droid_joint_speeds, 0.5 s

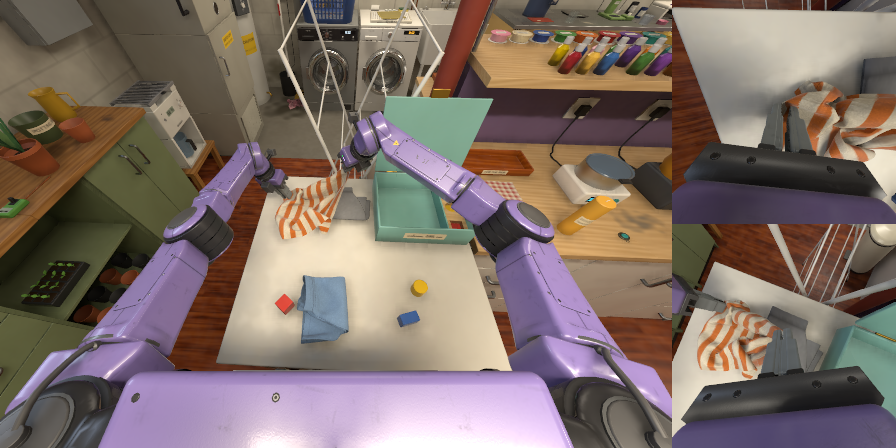R joints 78 20 107 72 41 82 -3, 680 -36 172, 45 26 -85, 50 -87 0, 2. L joints 74 8 112 13 63 84 -44, 703 187 19, 12 -34 -93, -34 -90 28, 11. Torso joints 806. Base. Head 0 55. Camera 121 -1 651, 57 0 -82, 0 -100 0

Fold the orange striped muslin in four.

[0.01, 0.11, 0.03, 0.09, 0.04, 0.01, -0.02, 0.99, 0.00, 0.00, 0.00, 0.00, 0.00, 0.00, 0.00, 0.88, 0.000, 0.000, 0.000, 0.000, 0.00, 0.00]
